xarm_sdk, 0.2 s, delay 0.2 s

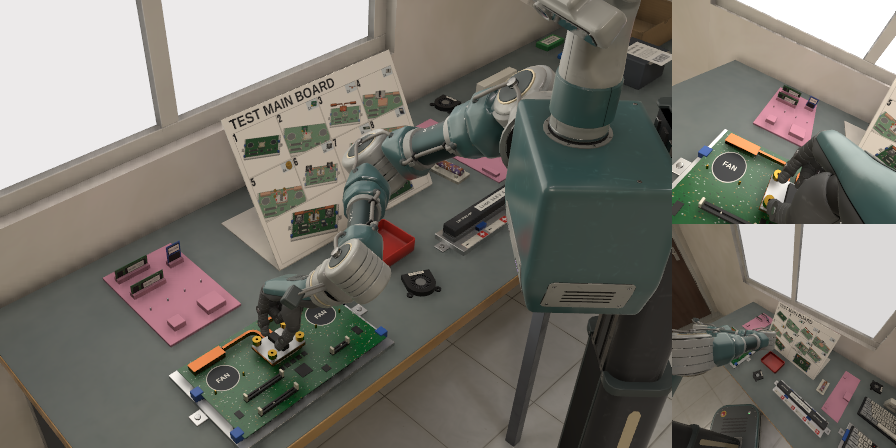R 445 -44 887, 25 14 -96, 70 -71 8, 10, tips 15 29 125, 15 64 126, 7 44 74, -10 40 66, -21 39 60. Base. Camera 311 810 1802, 3 -78 -63, -100 -4 0
arm.set_servo_cartesian([444.5, -44.0, 887.1, 175.2, -16.1, 45.9])
arm.set_gripper_position(86)
arm.move_thumb(15.0, 29.2, 124.7)
arm.move_index(15.0, 64.1, 125.7)
arm.move_middle(6.6, 43.7, 74.0)
arm.move_ring(-10.1, 40.0, 66.0)
arm.move_little(-21.2, 38.9, 59.9)
base.move(0.0, 0.0, 0.0)

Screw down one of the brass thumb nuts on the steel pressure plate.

arm.set_servo_cartesian([442.7, -45.2, 887.8, 175.1, -16.2, 45.9])
arm.set_gripper_position(84)
arm.move_thumb(15.0, 28.6, 124.7)
arm.move_index(14.6, 64.5, 125.5)
arm.move_middle(6.5, 43.7, 73.7)
arm.move_ring(-10.2, 40.1, 66.0)
arm.move_little(-20.9, 38.8, 59.9)
base.move(-57.8, -34.5, -7.7)
